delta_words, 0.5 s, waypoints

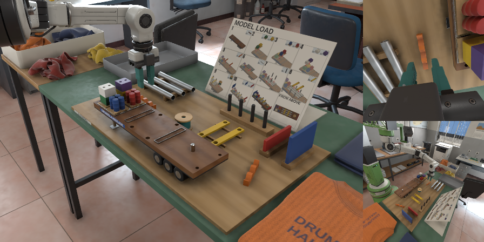R -136 505 1115, 0 100 -1, -80 0 -59, 32. Base. Camera 606, -1 51 86, 100 2 0

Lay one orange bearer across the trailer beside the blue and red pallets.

R down 72 away 2 tipaway 0 B500500500
